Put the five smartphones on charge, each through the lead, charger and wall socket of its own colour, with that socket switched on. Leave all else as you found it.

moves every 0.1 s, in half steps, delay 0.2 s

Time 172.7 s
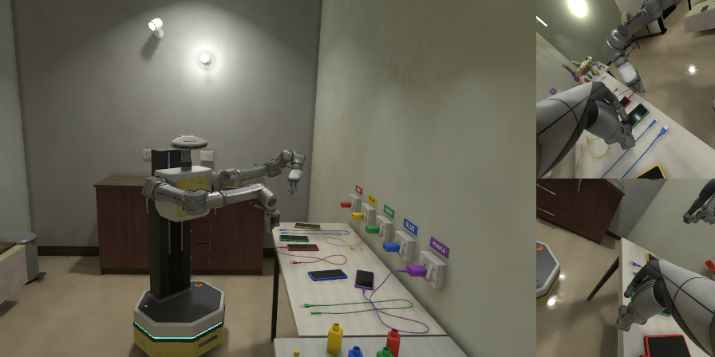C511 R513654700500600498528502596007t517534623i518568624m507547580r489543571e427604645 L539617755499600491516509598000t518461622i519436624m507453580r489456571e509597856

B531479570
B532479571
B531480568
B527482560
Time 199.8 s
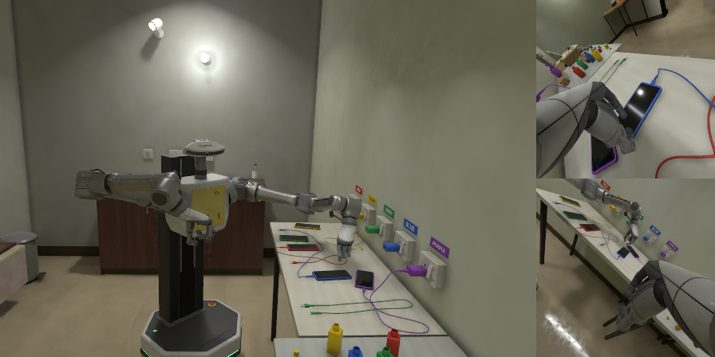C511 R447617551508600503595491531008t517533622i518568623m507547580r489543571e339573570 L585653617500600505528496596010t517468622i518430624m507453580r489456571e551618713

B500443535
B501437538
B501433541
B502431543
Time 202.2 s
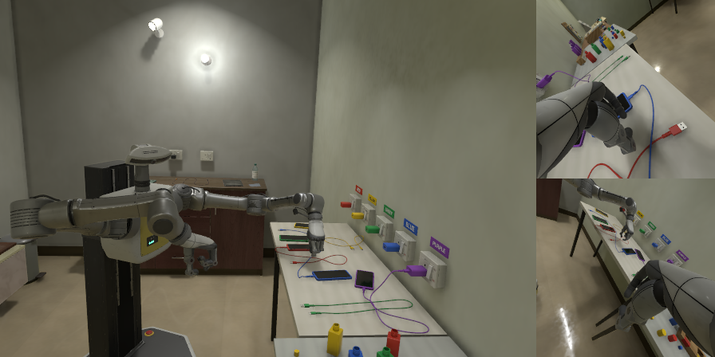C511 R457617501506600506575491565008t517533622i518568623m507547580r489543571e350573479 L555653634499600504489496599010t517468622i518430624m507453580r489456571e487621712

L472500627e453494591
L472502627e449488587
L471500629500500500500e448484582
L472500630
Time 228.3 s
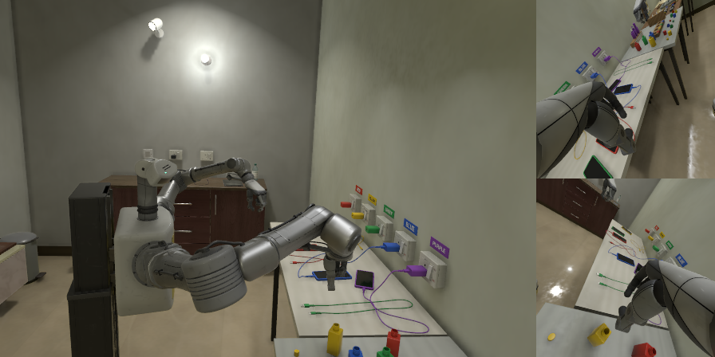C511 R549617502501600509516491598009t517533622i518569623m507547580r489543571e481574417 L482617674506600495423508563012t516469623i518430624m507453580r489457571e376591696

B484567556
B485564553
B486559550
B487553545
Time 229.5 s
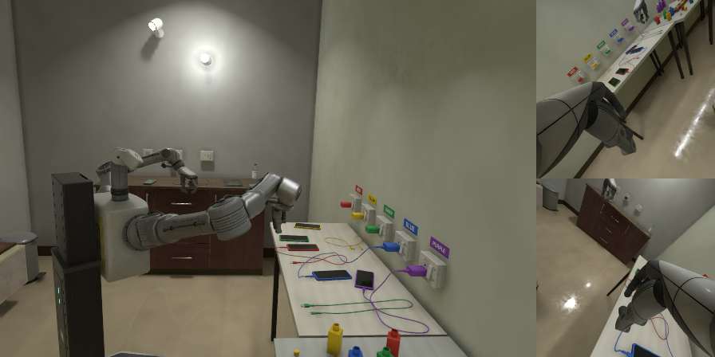C511 R514617598498600508484492598009t517533622i518569623m507547580r489543571e477574495 L396617739508600497407509535012t516469623i518430624m507453580r489457571e290591726

hold
hold
R507510483
R519524464497502500500
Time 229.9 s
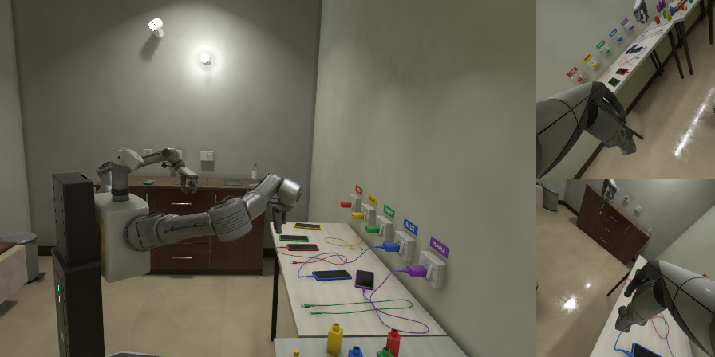C511 R515617598498600508484491598009t517533622i518569623m507547580r489543571e477574495 L396617739508600497407508535012t516469623i518430624m507453580r489457571e290591726

R534542439
R544552423496502498500
R548560413494502497500
R550562412493504498500
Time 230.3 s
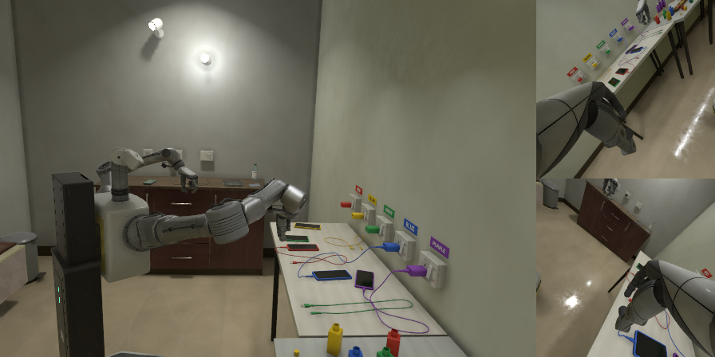C511 R521625586498600507485493599009t517533622i518569623m507547580r489543571e475576491 L396617739508600497407508535012t516469623i518430624m507453580r489457571e290591726

R551564411494504500500
R551564411493502498500
R551562411493502498500
R550562412493504498500
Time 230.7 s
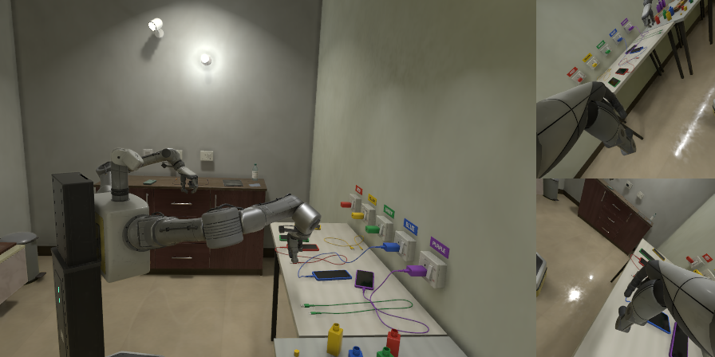C511 R533639568499600503487497599009t517533622i518569623m507547580r489543571e473578488 L396617739508600497407508535012t516469623i518430624m507453580r489457571e290591726

R547560415
R544554423494502497500
R534542439494502497500
R522528459496502498500
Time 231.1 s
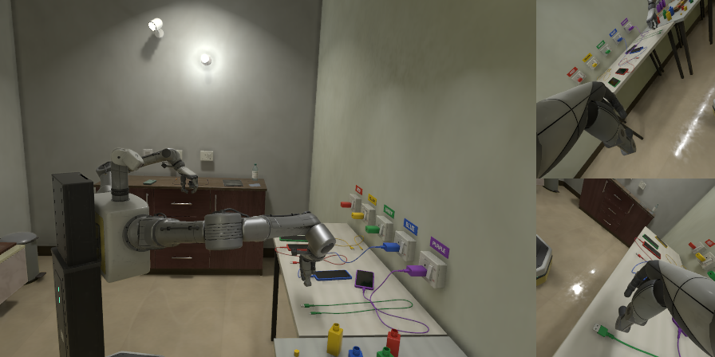C511 R543652549500600499489501599009t517533622i518569623m507547580r489543571e474581488 L396616739508600497407508535012t516469623i518430624m507453580r489457571e290591726

R509512481
hold
hold
hold
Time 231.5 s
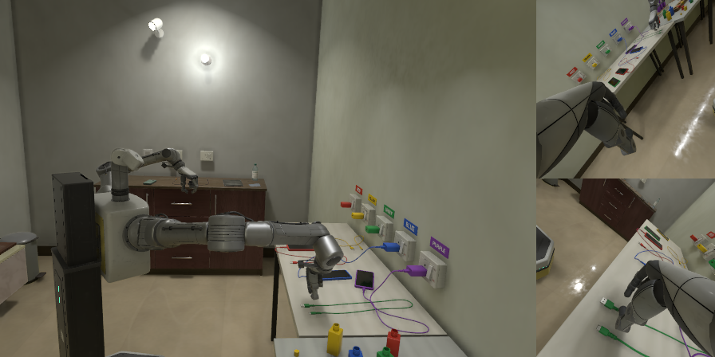C511 R547656544500600498490502599009t517533622i518569623m507547580r489543571e475582489 L396617739508600497407508535012t516469623i518430624m507453580r489457571e290591726

hold
R499498499
R499506499
R499520499e509500510
R500532500
R500536500500500500500
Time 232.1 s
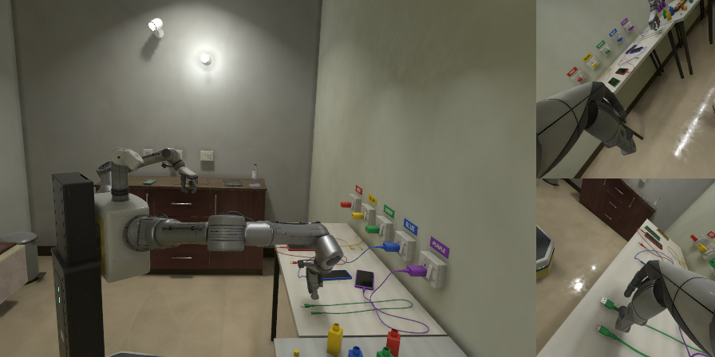C511 R547657544500600498490502599009t517533622i518569623m507547580r489543571e476582490 L396617739508600497407508535012t516469623i518430624m507453580r489457571e290591726

R497536500
R497526500
R497518500
R497514500
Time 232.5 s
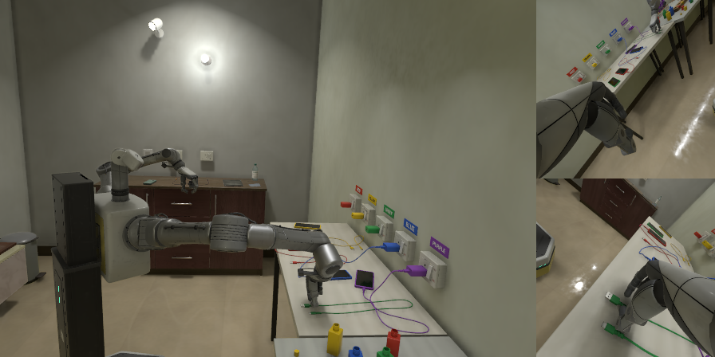C511 R547665544500600497489503599009t517533622i518569623m507547580r489543571e478583491 L396617739508600497407508535012t516469623i518430624m507453580r489457571e290592726

R499510499
Ri499501501
R499508499i499502502
hold
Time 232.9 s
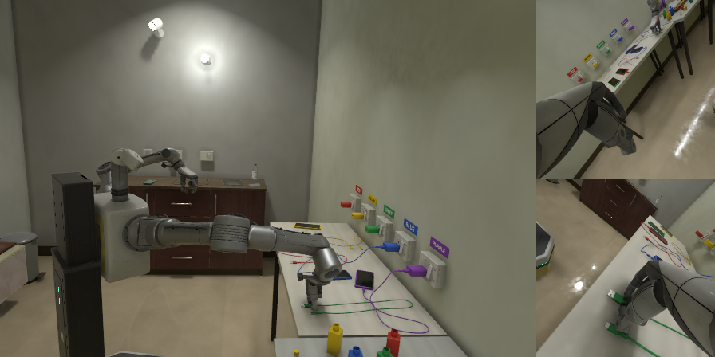C511 R547667544500600498490502599009t517532622i519568622m507547580r489543571e478584492 L396617739508600497407508535012t516469623i518430624m507453580r489457571e290591726

hold
Rt501503500i500499502
R499510499t501504500i500498501
Rt501504500i500497501
Rt501504501
Rt501504501i500498502
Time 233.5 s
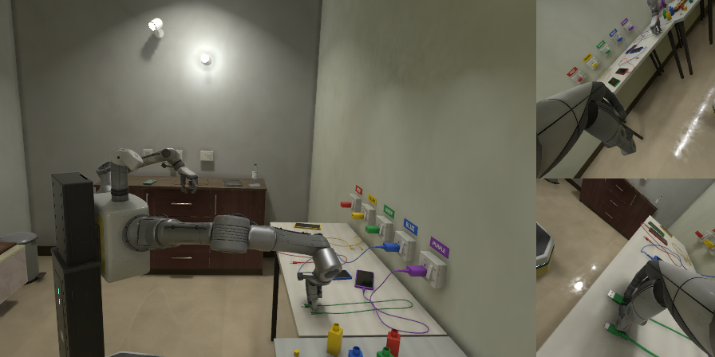C511 R547667545500600498489502599006t517535622i519566622m507547580r489543571e478584492 L396617739508600497407508535012t516469623i518430624m507453580r489457571e290592726

Ri500498502
R499510496t501504500i500497501
Rt501505500i500497501
Ri500497501
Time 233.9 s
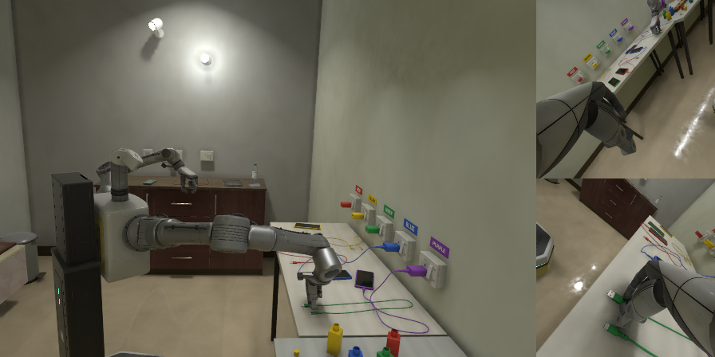C511 R547667545500600498490502599001t518538622i519564623m507547580r489543571e478584492 L396617739508600497407508535012t516469623i518430624m507453580r489457571e290592726

Rt501504501i500497502
Rt500504501
Rt499500500i500501501
Rt500504498i500497499m500500499r500500499
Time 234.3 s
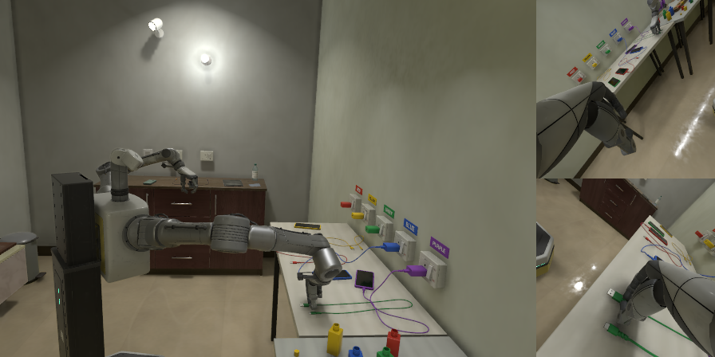C511 R547667545500600498490502599000t518542622i519561623m507547580r489543571e478584492 L396617739508600497407508535012t516469623i518430624m507453580r489457571e290592726

Rt501505498i501495499m500500498r500501498
hold
Rt500505499i500497500m500500498
R497510494
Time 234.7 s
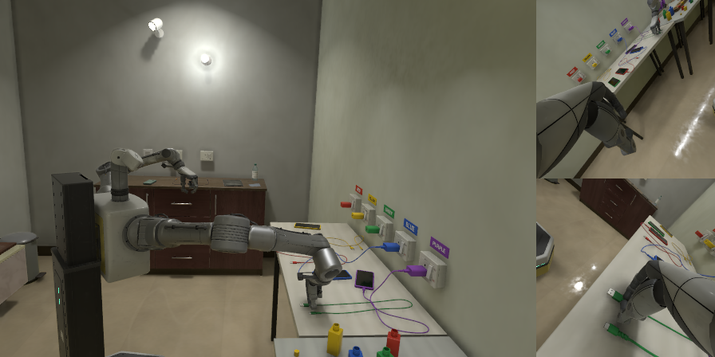C511 R547667545500600498490502599000t519543622i520560622m507547578r489544569e478584492 L396617739508600497407508535012t516469623i518430624m507453580r489457571e290592726

R499512496
R499510496
R499508496
R499506496
hold
R499504496
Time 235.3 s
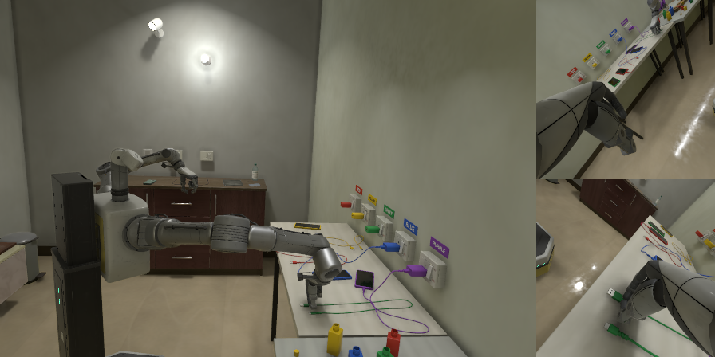C511 R547667544500600498489502599000t519544622i519561622m507547577r489544569e478584492 L396617739508600497407508535012t516469623i518430624m507453580r489457571e290592726

R499502496
R499500496
R499496496
R497492497
R499486499t500504498i501495498r500500499
R497480500t500505498i501494498
R497476500t500506498i501494497m500500499r500500499
